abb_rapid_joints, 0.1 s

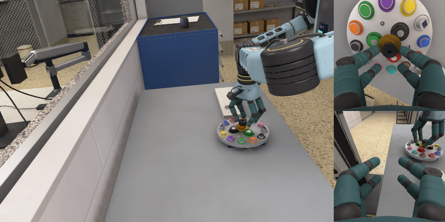R joints -56 51 28 116 130 -86 -19, 215 -250 110, -9 96 -27, 100 9 0, 30, tips 19 -23 131, 19 23 131, -19 23 131, -19 -23 131. L joints 80 14 -101 107 -103 80 45, 342 -23 64, 0 0 -100, 65 -76 0, 31, tips 19 23 131, 19 -24 131, -19 -23 131, -19 23 131. Torso joints 657. Base. Camera 540 767 531, 7 -88 -46, -99 -2 -11
T_ROB_R: MoveAbsJ [-56.2,51.3,28.2,115.7,129.6,-85.8,-18.6], vmax, fine, tool0;
T_ROB_R: g_MoveTo 29.7;
T_ROB_R: Set_thumb [18.6,-23.0,131.3];
T_ROB_R: Set_index [18.6,22.9,131.3];
T_ROB_R: Set_middle [-18.6,23.3,130.9];
T_ROB_R: Set_ring [-18.6,-23.4,131.2];
T_ROB_L: MoveAbsJ [80.3,14.4,-101.1,107.0,-103.2,80.0,44.9], vmax, fine, tool0;
T_ROB_L: g_MoveTo 30.8;
T_ROB_L: Set_thumb [18.5,23.4,130.5];
T_ROB_L: Set_index [18.6,-23.6,131.2];
T_ROB_L: Set_middle [-18.6,-22.9,131.0];
T_ROB_L: Set_ring [-18.6,23.3,131.0];
Set_torso [657.1];
Set_base [0.0,0.0,0.0];

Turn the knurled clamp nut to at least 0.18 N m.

T_ROB_R: g_MoveTo 29.3;
T_ROB_R: Set_thumb [18.6,-22.6,131.5];
T_ROB_R: Set_index [18.6,22.6,131.3];
T_ROB_R: Set_middle [-18.6,23.2,130.8];
T_ROB_R: Set_ring [-18.6,-23.0,131.1];
T_ROB_L: MoveAbsJ [77.6,13.5,-98.2,104.0,-104.4,82.4,79.0], vmax, fine, tool0;
T_ROB_L: g_MoveTo 31.3;
T_ROB_L: Set_thumb [18.5,23.4,130.6];
T_ROB_L: Set_index [18.6,-23.6,131.1];
T_ROB_L: Set_middle [-18.6,-22.6,131.0];
T_ROB_L: Set_ring [-18.6,22.9,131.1];
Set_base [-0.1,0.0,0.0];
